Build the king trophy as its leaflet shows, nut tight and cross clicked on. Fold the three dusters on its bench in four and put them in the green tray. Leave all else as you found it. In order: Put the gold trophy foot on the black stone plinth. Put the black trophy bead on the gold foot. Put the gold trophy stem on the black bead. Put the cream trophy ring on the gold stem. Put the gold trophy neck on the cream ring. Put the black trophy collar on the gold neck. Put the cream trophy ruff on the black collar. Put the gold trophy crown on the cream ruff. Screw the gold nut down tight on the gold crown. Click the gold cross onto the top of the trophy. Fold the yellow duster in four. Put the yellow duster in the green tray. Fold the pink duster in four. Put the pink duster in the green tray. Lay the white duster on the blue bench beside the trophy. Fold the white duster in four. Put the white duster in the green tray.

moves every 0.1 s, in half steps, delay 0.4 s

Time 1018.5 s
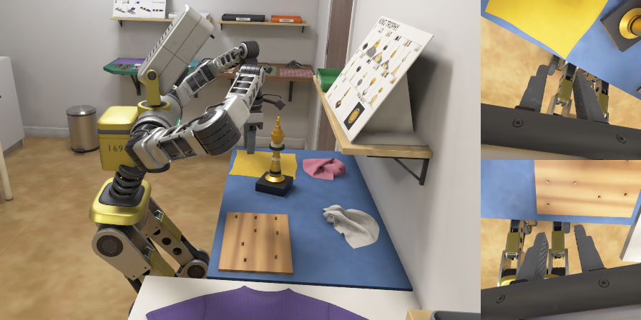C524 R510625543500600500522500402033e490587475 L510626648500600500521500402032e470603698

B500500549
B500500555
B500500560
B500500565
B500500569
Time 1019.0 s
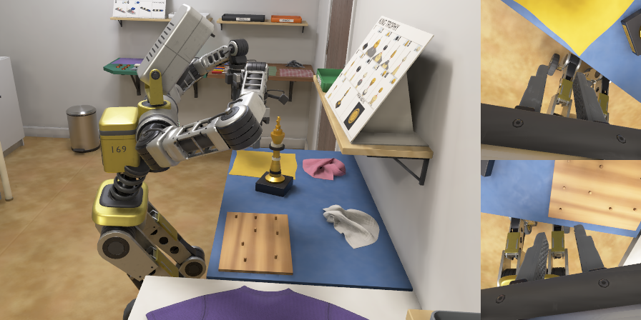C524 R514625556500600500536500407033e505587486 L499626660500600500536500407032e451603703

L498500501500498500500 B500500573
B500500576
R499500503 B500500578
B500500580
R500500500 B500500582
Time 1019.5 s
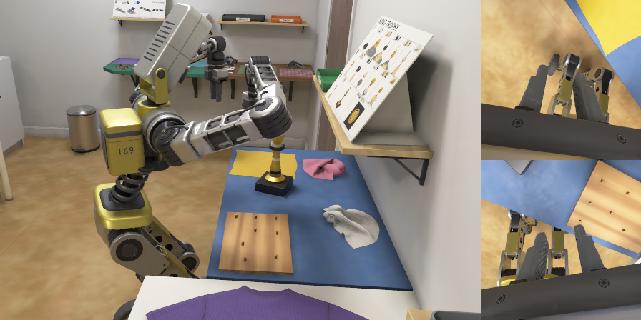C524 R517625581500600500561500421033e525587509 L472626677500600500561500421032e418603705

B500500584
B500500584
B500500583
B500500582
B500500581
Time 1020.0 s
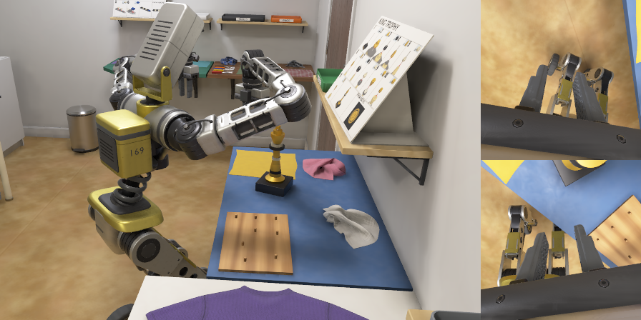C524 R511625609500600500582500443033e541587542 L439626686500600500583500444032e379603696

B500500578
B500500575
B500500573
B500500569
B500500565
